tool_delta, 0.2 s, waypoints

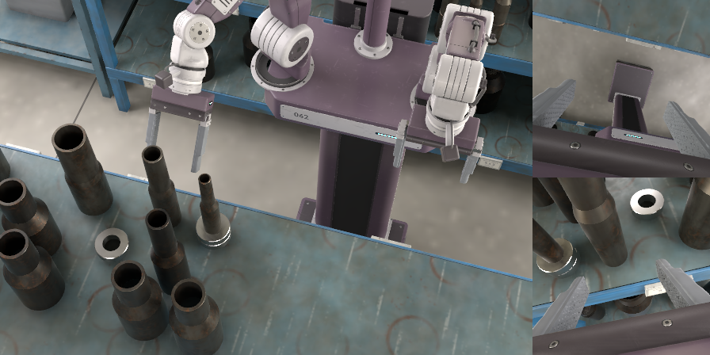R -215 1384 850, -20 73 -65, -95 0 30, 85. L 268 1275 762, 0 100 0, -96 0 29, 110. Camera 2869, -2 86 50, 100 2 0

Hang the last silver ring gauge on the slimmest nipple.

R501547490496499504500 L500500500500500500500
